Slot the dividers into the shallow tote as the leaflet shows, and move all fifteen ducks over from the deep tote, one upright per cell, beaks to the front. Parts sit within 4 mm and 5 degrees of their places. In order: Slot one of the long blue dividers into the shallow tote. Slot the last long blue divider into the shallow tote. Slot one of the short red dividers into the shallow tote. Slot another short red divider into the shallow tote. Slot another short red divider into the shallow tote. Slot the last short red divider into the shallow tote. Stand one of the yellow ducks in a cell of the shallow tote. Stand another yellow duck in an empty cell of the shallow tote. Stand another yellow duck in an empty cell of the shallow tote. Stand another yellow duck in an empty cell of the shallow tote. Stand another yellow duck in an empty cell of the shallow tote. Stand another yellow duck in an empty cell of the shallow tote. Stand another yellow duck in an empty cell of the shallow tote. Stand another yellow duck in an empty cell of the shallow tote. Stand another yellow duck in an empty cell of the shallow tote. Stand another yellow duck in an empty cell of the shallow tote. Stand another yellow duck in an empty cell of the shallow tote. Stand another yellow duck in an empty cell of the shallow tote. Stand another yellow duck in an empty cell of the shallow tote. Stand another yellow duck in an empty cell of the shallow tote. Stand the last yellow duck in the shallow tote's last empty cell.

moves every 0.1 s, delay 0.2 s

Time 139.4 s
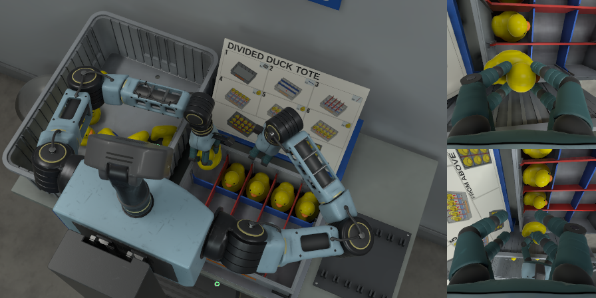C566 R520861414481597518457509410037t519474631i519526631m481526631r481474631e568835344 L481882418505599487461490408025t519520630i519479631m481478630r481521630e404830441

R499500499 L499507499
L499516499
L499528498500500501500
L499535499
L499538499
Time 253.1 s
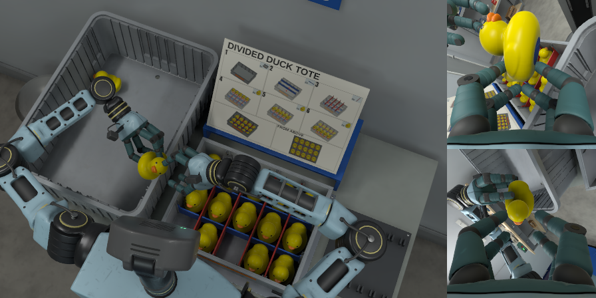C566 R462834387424558529522566428037t519473631i519527631m481526631r481474631e570818335 L450852403563542435434574484034t518525631i519474631m481493626r481507626e364824382

L501499498
R501500499500500501500
hold
hold
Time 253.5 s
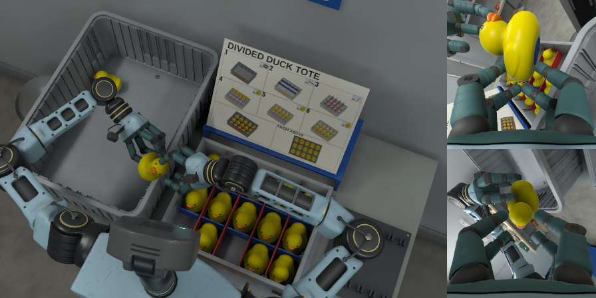C566 R462835387424557530521566428037t519473631i519527631m481526631r481474631e570819336 L450852403563542435435575485034t518525631i519474631m481493626r481507626e364824382

hold
hold
hold
L501500498
hold
hold
L501499498
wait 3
R493505502500498501500t500495500i500505500m500505500r500495500
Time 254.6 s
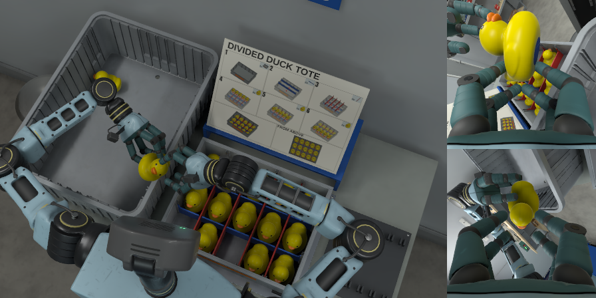C566 R462835387423557529521566428037t519473631i519527631m481526631r481474631e570819335 L450852403563542435435575485034t518525631i519474631m481493626r481507626e364824382

R486511506499495501500
R483514507t500496500
R484512505
R488509502
R491506500
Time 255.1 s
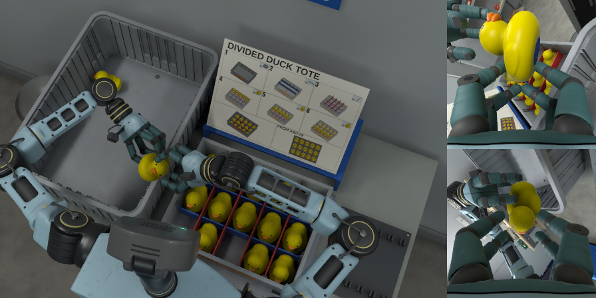C566 R458838389422557525524565428046t519469631i519531631m481530631r481469631e566821339 L450852403563542435435575485034t518525631i519474631m481493626r481507626e364824382

hold
hold
R500500499
hold
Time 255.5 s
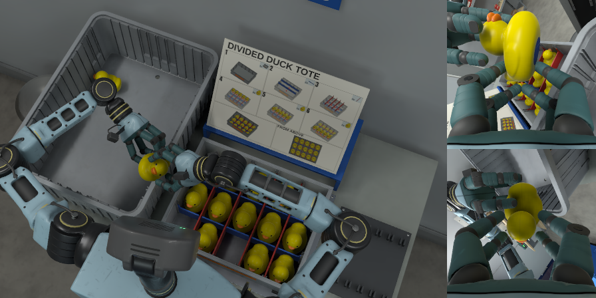C566 R455840390422557525524565428047t519469631i519531631m481531631r481469631e564822340 L450852403563542435435575485034t518525631i519474631m481493626r481507626e364824382

hold
Rt500512500i500488500m500488500r500511500
R500499499
Rt500512500i500488500m500488500r500512500
Rt500501499i500497499m500497499r500502499
Rt500505498i500491497m500491497r500508498
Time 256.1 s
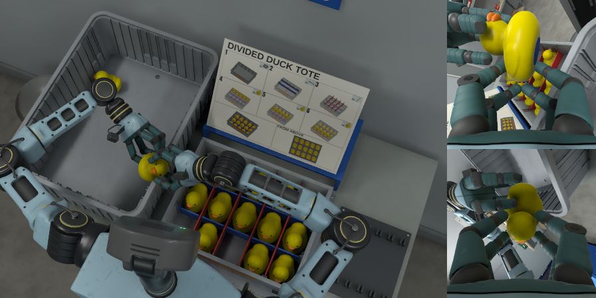C566 R454840390422557525524565428029t519478632i519523632m481523632r481477631e564822341 L450852403563542435435575485034t518525631i519474631m481493626r481507626e364824382

Rt500510496i500484494m500483494r500515495
Rm500484494
Rt500507498i500489497m500488496r500511497
hold
hold
R501499498i500489496
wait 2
L500499499t500493498i500512497
Lt500501500i500501500m500501500r500501500
Lt500502500i500498500m500498500r500502500
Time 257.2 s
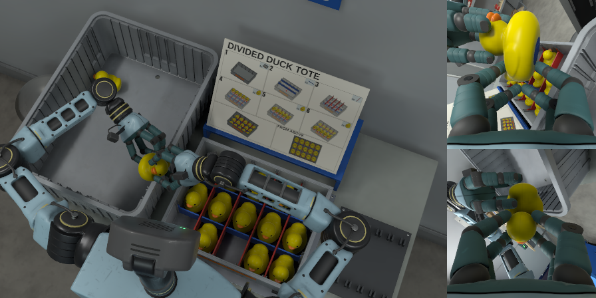C566 R454840390422557525524565428027t519478630i519522630m481521631r481478631e564822341 L450852403563542435435575485038t518527631i519472631m481493626r481508626e364824382

R502500497 Lt500504500i500496500m500495501r500504501
R507501493500499499500 L498498501t500510500i500490500m500481503r500517503
R514504487501499497500 L495496505i500489499m500478504r500521504
R524511478503497490500 L489492510t500505501i500493500m500480504r500520504
R533521470505494482500t500508498i500488497m500488496r500512496 L484488515i500500499m500487502r500513502
R541531465507491474500t500509497i500486496m500486495r500514495 L479485519t500499500i500503500m500493501r500508501
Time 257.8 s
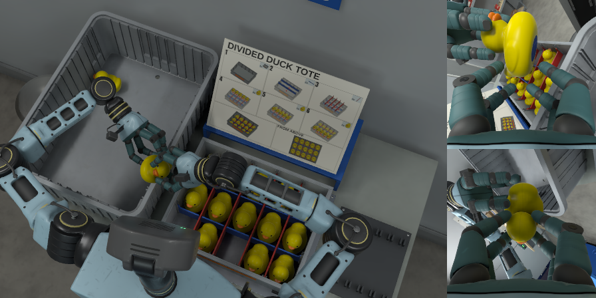C566 R457841388423558525526565429027t519478630i519522630m481521631r481478631e567822338 L449851404563542435435575485055t518535631i519464631m481477629r481523629e364824382

R546540462507489469500t499510497i500484495m500484494r500516494 L476484522m500496500
R548544462506487467500t499511496i500483494m500483493r500517493 L473485523
R549546462505486465500r500516494 L472487523m500498500
R549548466503484464500t500510497e504487497 L471487523
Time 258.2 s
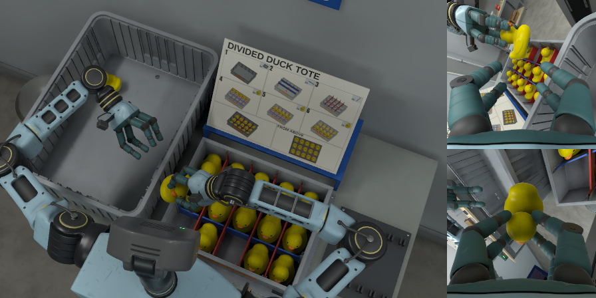C566 R473855374444580523555556438026t519479630i519521630m481521631r481479630e574817331 L441846413563541435435575485053t518534631i519465631m481467631r481533631e365823384

R549550469502482463500e498489503 L471488522
R545547469500483466500e495493506 L472489521
R539541469499485471500e496496506 L475490519
R529532472498490479500 L481492514
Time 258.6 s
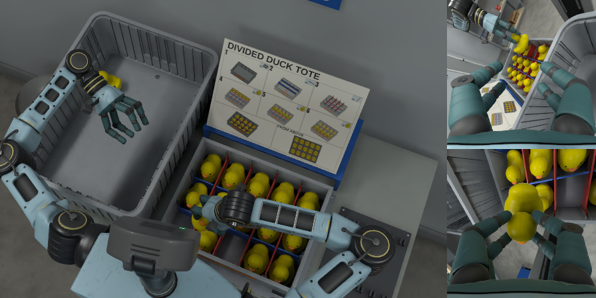C566 R490872362477596517584528453026t519479630i519521630m481521630r481479630e575814330 L431842421563541435435575485052t518534631i519466631m481466631r481533631e367822386

R519523479498493487500 L487494509
R510513486
R505506493t499508498i501486496m501486496r501513496
R502502497500500498500t499506499i501489497m501489497r501510497 L500499499
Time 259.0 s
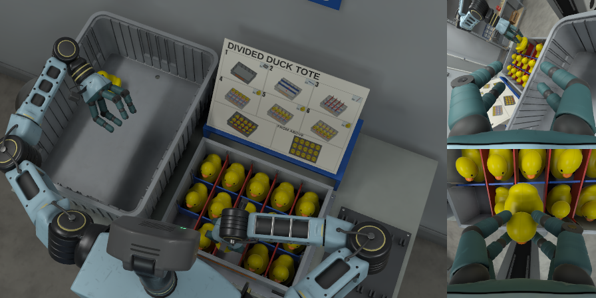C566 R497881355493599513591512461026t519479630i519521630m481521630r481479630e575814331 L425840426563541435435575485052t518534631i519466631m481466631r481533631e370822388

R501500499500500499500
hold
Rt500507498i501489497
R500504499
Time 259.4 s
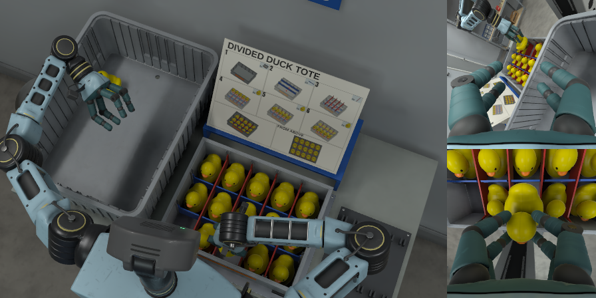C566 R498882354495599513592510462027t519478631i519522631m481521631r481479630e574814331 L425840426563542435435575485052t518534631i519466631m481466631r481533631e370822388

R500512499501500500500
R500523499
R500533499502500500500
R500539498
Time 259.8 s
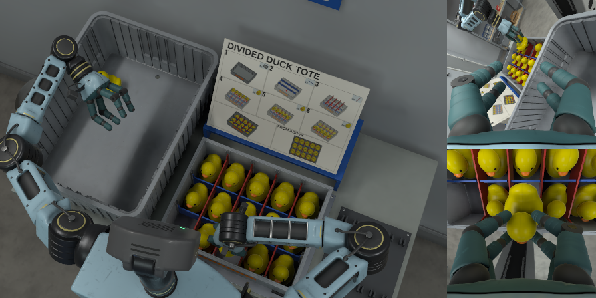C566 R498885354495599513592510462027t519479631i519522631m481521631r481479630e574816332 L425840426563542435435575485052t518534631i519466631m481466631r481533631e370822388

R500540498i501488496m501487496r501512496
R501537498t499509497i501486495m501485495r501514495
R501532498t499510496i501484494m501484494r501516494
R501526498i501483494m501483494r501516494
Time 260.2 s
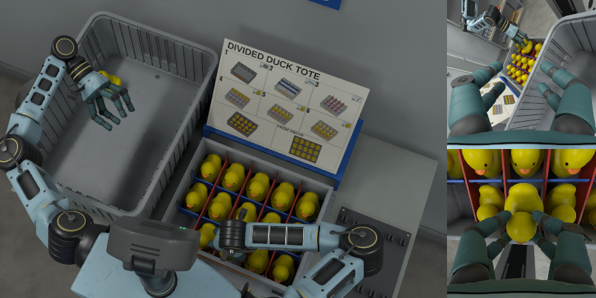C566 R497899354495599514592510462027t519479630i519522630m481521630r481479630e572824332 L425840426563542435435575485052t518534631i519466631m481466631r481533631e370822388

R501521498t500509497i501485495m501484495r501514495
R500515499t500506499i501489497m501489497r501510497
R500511499i501488496m501488496r501511496
R500506498t500508498i501486496m501485496r501513496
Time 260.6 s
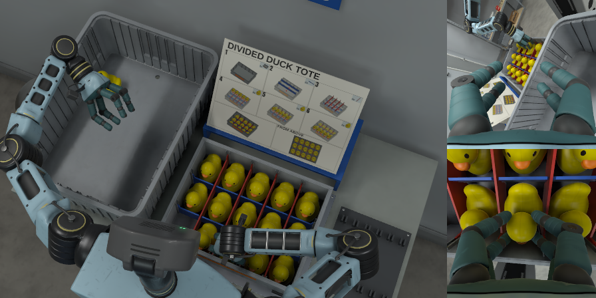C566 R498908354495599514592510462026t519479630i519521630m481521630r481479630e571828331 L425840426563542435435575485052t518534631i519466631m481466631r481533631e370822388

Rt499510497i501484495m501484495r501516495
Rt499511497i501483494m501483494r501517494
Ri501484494m501483494r501517494
Ri501484494m501483494r501517494
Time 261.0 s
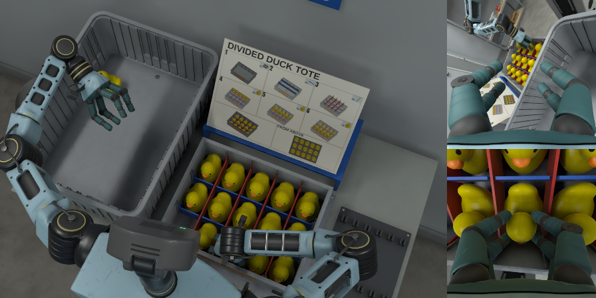C566 R498909354495599514592510462028t519478630i519522630m481522630r481478630e571829331 L425840426563542435435575485052t518534631i519466631m481466631r481533631e370822388

hold
Rt500508498i501488496m501487496r501513496
R500503498t500503499i500496499m500496499r500504499
Rt500499500i500501500m500501500r500499500
Rt500497500i500503500m500503500r500497500
R501501498t500497500r500497500e499497502
R501494497
R501485496m500501500
R501470497
R501457499
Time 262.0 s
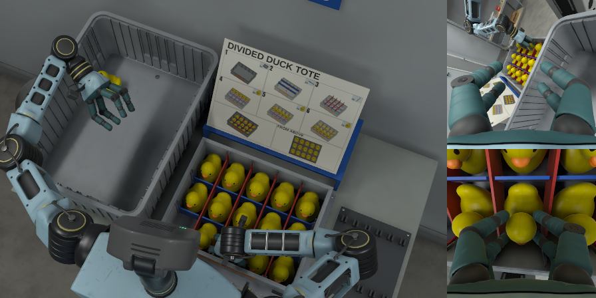C566 R498908354495599514592510462033t519475630i519524630m481524631r481475630e571827332 L425840426563542435435575485052t518534631i519466631m481466631r481533631e370822388

R501446507
R502441515i500501500m500501500
R504438520t500499500m500502500
R506437520t500499501i500502501r500499501
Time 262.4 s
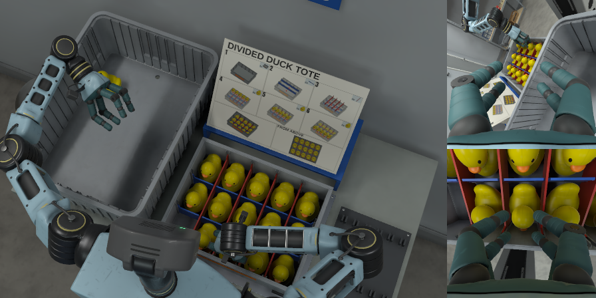C566 R498893355495599515592511462033t519475630i519524630m481525631r481475630e574819331 L425840426563542435435575485052t518534631i519466631m481466631r481533631e370822388

R507440514t500498501
R509445508r500499501e507469492
R508457501r500499500
R507470498
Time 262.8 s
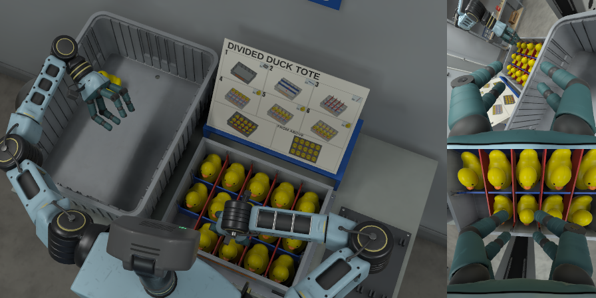C566 R500872361495599515592511462036t519474631i519526631m481526631r481474631e576808330 L425840426563541435435575485052t518534631i519466631m481466631r481533631e370822388

R504483497
hold
hold
hold
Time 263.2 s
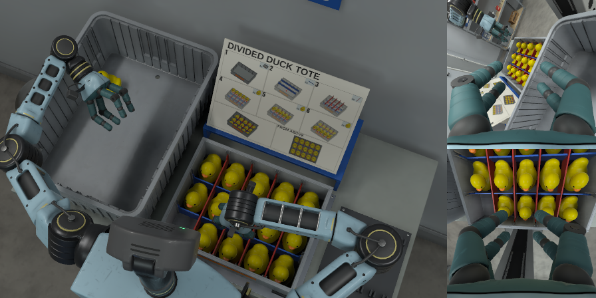C566 R502862361495599515592511462037t519473631i519527631m481526631r481473631e577803328 L425840426563542435435575485052t518534631i519466631m481466631r481533631e370822388

hold
B502504500
B509514500
R500500500 B517527500
